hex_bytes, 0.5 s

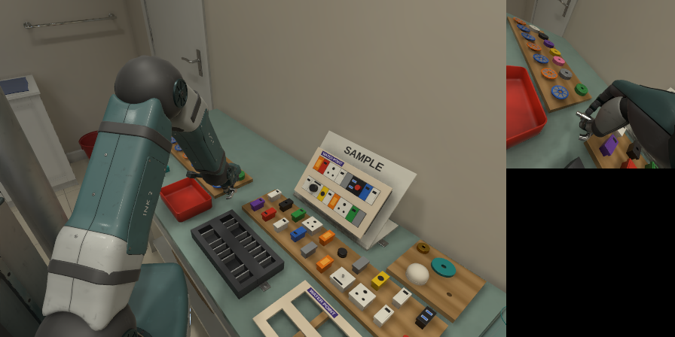R -84 635 780, -7 98 21, 39 -17 91, 3, tips 15 34 124, 15 61 125, 6 44 66. Base. Camera 718, -1 58 81, 100 1 0

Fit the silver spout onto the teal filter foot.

87B7BD7366F55AA45BFF7800800800800800800800800800800800800
